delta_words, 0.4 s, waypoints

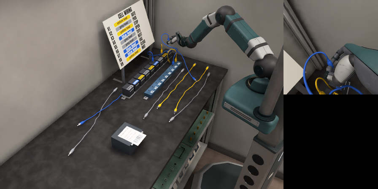R 175 890 1682, -82 47 32, 36 0 93, 1, tips 18 34 106, 19 57 107, 6 45 63. Base. Camera 1027, 0 63 77, 100 0 0

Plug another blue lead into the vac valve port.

R left 12 down 39 away 11 tipleft 1 close 1t502516492i504484489m500500500 B500500500
